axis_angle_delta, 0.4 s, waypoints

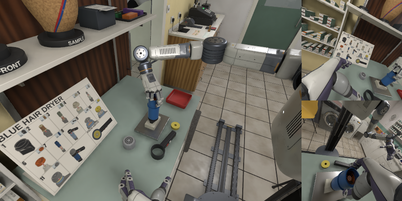R 600 -94 192, 0 0 -100, -83 56 0, 65, tips 15 7 124, 23 87 126, 6 87 126, -10 40 66, -21 39 59. L 449 276 233, 30 -82 -49, -94 -34 0, 96, tips 15 12 123, 21 -106 124, 4 -106 125, -13 -107 122, -28 -104 102. Base. Camera 364 458 688, 32 -70 -64, -90 -44 3

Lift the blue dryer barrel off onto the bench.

right position: 0.0 -0.1 -0.1; rotation: 0.00 -0.01 -1.00 42.8; gripper: 6.5; index: 0.0 0.0 0.0; middle: 0.0 0.1 0.0; ring: 0.0 0.0 0.0; little: 0.0 0.0 0.0
left position: 0.0 -0.1 0.0
base: 0.0 0.0 0.0
